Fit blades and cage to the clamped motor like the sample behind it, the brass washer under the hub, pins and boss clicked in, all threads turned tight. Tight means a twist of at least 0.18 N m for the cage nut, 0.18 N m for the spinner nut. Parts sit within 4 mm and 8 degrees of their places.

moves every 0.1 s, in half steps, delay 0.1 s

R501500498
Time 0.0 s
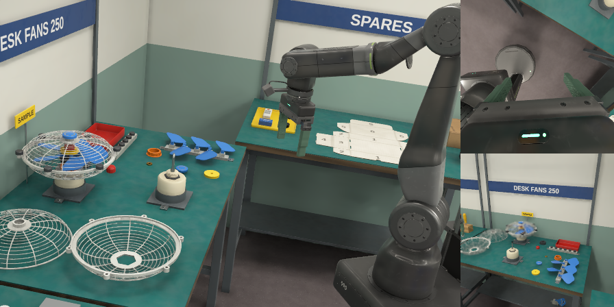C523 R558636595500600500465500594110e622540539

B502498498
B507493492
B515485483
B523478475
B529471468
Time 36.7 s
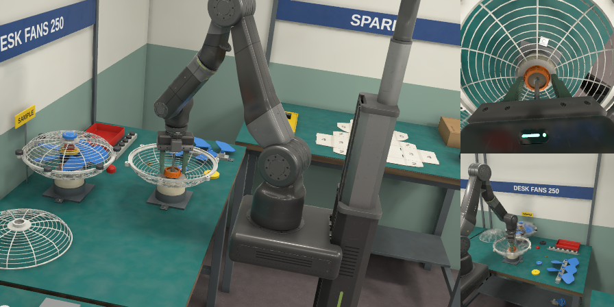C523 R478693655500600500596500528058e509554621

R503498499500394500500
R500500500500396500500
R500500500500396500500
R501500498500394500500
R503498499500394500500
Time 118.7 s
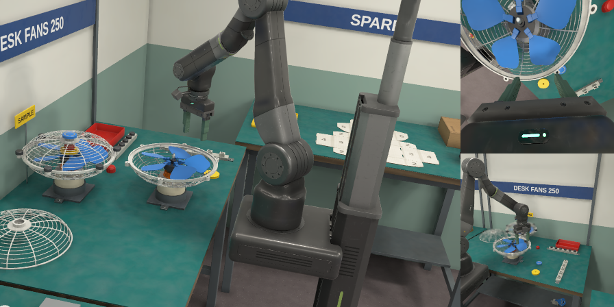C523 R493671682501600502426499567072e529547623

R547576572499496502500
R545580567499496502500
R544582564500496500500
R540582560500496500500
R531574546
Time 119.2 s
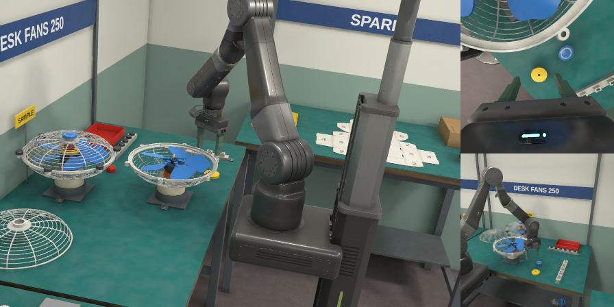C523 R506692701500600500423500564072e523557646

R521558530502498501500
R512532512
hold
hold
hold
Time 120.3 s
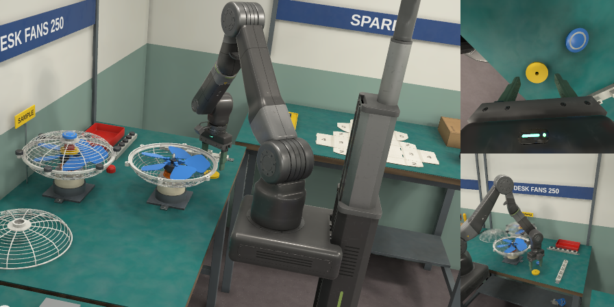C523 R510708707500600500423499563072e519568660

R502538496
R502526496
R501512498
hold
hold
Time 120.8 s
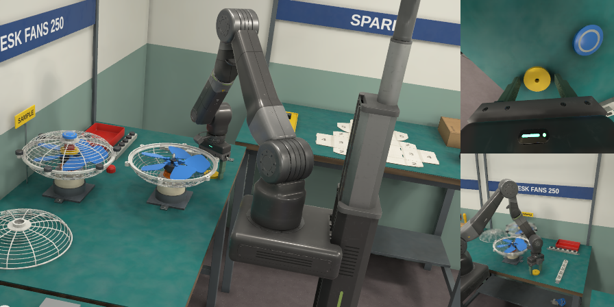C523 R510715707500600500423499563072e516574666

R501498498500500500460
R501498498500500500460
R501498498500500500460
hold
hold
R501500498500500500460
R501500498500500500490
R501500498500500500490
R501500498500500500490
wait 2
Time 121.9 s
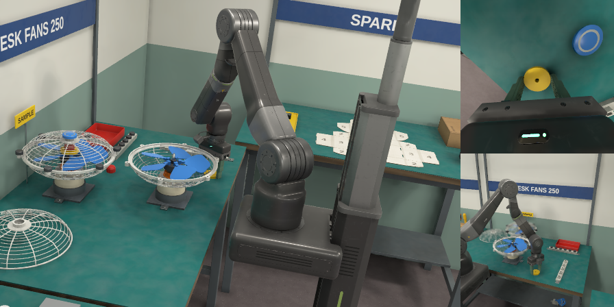C523 R510715707500600500423500563055e516574666

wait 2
R501466498
R500430496
R497404492502498501500
R493392488500496500500
R487390476500496500500
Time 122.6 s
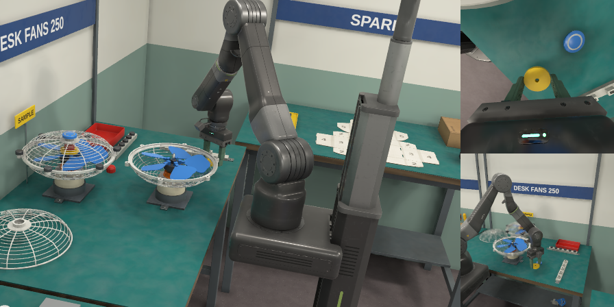C523 R509700706499600501422499563055e520566658

R478396463500496500500
R467412441500494500500
R456428427497494501500
R449448414497492501500
R443466407500492500500
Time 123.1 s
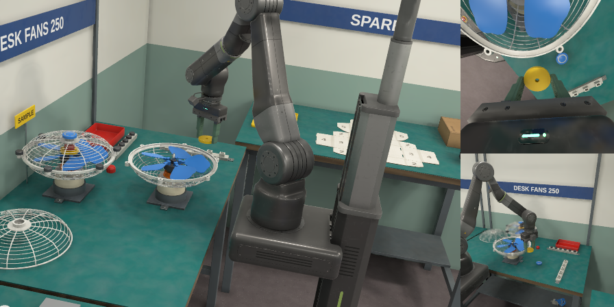C523 R501676692499600500419499559055e527551636

R441478404500492500500
R442486402499492502500
R442492402499490502500
R441496404499490502500
R450500417498494499500
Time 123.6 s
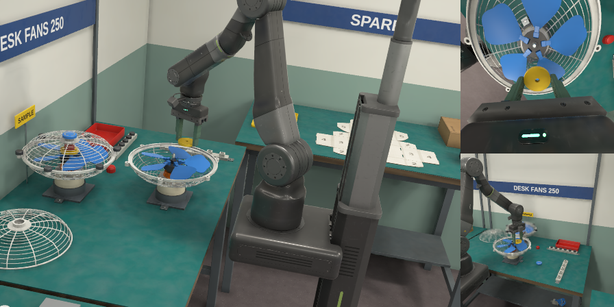C523 R485672666499600501414499552055e528546619

R462502437498496499500
R479502465
R495500488499498502500
hold
R502500501
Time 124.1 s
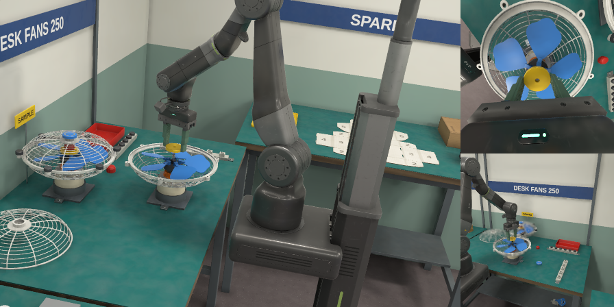C523 R478672655499600500413500549055e526546613

hold
hold
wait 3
R501512498
R501522498
R499524497
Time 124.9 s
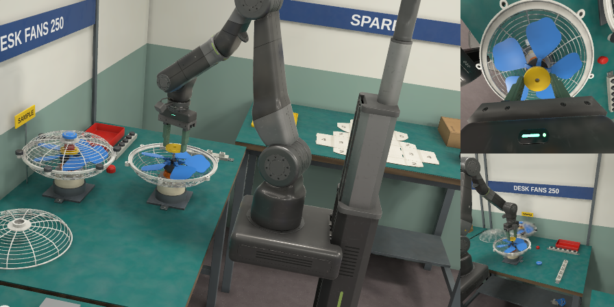C523 R478673655499600500413499549055e525546614

R501518498
hold
R503502499
hold
hold
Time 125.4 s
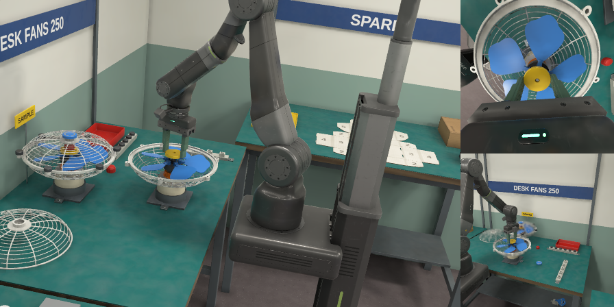C523 R478677655499600500413499549055e522547615

R501514498
R501528498
R500522500
hold
hold
